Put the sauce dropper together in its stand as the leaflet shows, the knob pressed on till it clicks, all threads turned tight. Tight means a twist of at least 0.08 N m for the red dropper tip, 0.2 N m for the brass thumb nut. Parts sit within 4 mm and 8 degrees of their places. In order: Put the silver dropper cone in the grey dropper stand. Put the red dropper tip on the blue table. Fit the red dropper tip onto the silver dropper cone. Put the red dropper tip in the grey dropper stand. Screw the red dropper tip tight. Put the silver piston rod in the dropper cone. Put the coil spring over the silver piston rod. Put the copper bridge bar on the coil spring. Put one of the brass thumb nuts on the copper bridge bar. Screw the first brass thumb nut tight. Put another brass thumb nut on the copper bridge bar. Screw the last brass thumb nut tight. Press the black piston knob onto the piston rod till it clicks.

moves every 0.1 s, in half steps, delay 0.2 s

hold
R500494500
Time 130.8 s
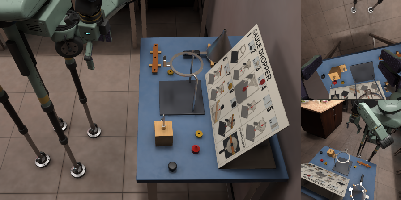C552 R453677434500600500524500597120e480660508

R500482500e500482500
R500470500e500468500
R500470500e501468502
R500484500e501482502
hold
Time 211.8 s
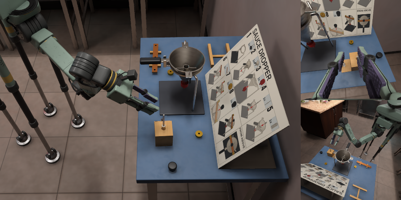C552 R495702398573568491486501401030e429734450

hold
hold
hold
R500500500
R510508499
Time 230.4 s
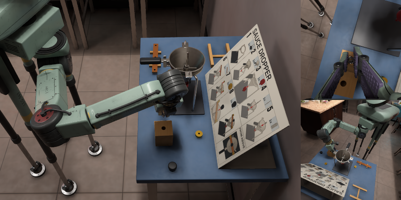C552 R505717410492595531597500526011e426682374

R534378495492522496500e531430542
R535382503495522498500e533432546
R532396514497522497500e531440547
R532418538499524498500e539464540
R531444566502526499500e543482532
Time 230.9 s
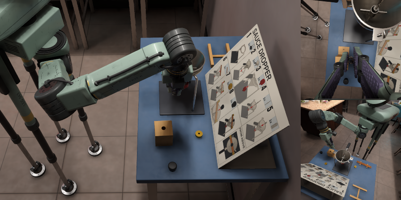C552 R514684410500596527600498507011e434663385

R532470595507530502500e540496524
R529488609509530501500e539508516
R523498598509526501500
R516500573509518501500e524508509
R509500539504510501500e516510503
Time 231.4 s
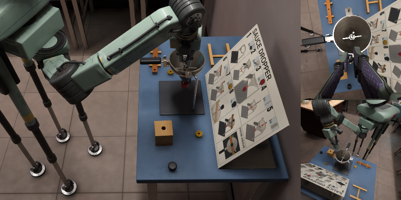C552 R523673432507595530598499481011e445661392

Re506506500
hold
R499502498502500499500
hold
R501502502
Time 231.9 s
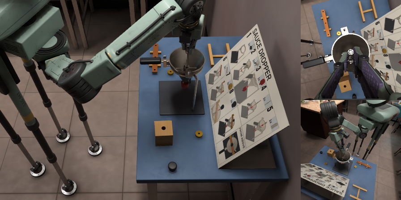C552 R524673439509594532597500475011e447663392

R505506513
R507512521
R506510517
R503506508
R500504500
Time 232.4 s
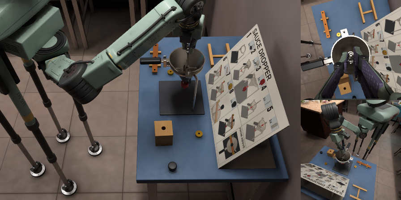C552 R525675442509594533597500475011e448663392

R499506498
R500508500
R500508500
hold
hold
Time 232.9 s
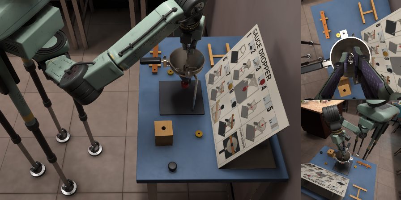C552 R526677442509594533597500475011e448664392

hold
R500522500
R500546500
R499558498e490524478
R497556499e488524479
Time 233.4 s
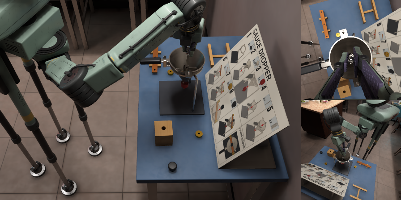C552 R526682442509594533597500474011e447667390

R497540499e493518486
R499524498
R500512500
R500504500
hold
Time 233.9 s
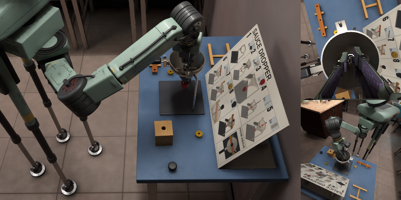C552 R525691442509594533597500475011e445671386

R500500500
R500500500500500500511
hold
hold
hold
hold
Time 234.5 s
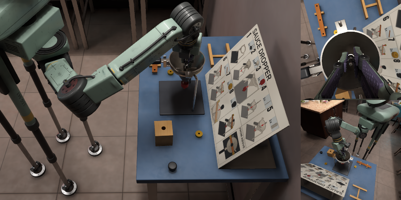C552 R525691442509594533597500475018e445671386

hold
R500482500
R500460500
R499432503
R496416508499502498503
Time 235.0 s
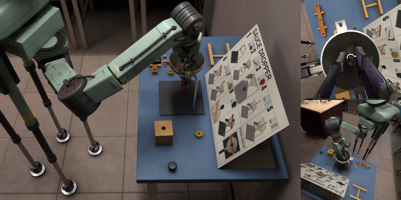C552 R525689441509594533597500474022e446669387

R481422536488512485503e490460520
R466444567480524473504e474462509
R458470588477528470500e482472508
R463494595481522477500e502478518
R477528599489508491500
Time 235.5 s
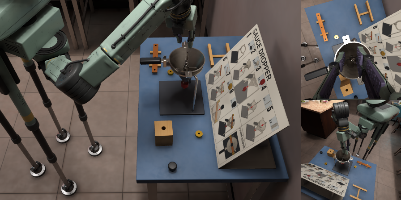C552 R520671451524595522592485464027e444660392

R490556594494496506500e552504533
R497574596499488515500e570520537
R499580596500484519504e569522542
R496582592501484521500
R491580584498484520505
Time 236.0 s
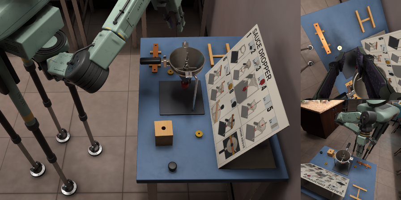C552 R516683477525596513592481465027e457661402

R477584569491484518500
R462590551486484515500
R445592531480484515500e527510531
R434594516475482515504e518500528
R434594504473482514500e515496525
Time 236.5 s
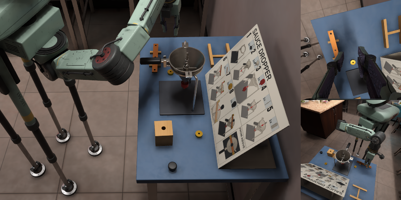C552 R510706496506600507598495479032e470665412

R442586492476482510504e511498520
R469560483486486503500e504508501
R495532479497490499500e504526482
R503512484502494499500e504524482
R502504493
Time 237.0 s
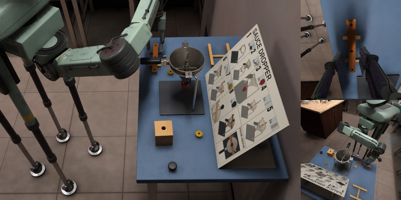C552 R497727495499599488600500495039e472667415

hold
hold
R501516502
R501532502
R500540500
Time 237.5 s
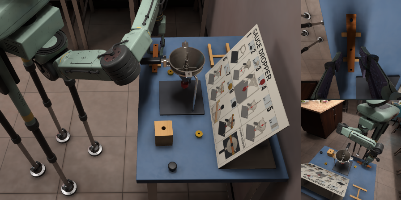C552 R497728494499599489600500496039e473669414

R500536500499500498500
R500528500
R500518500500500500500
hold
hold
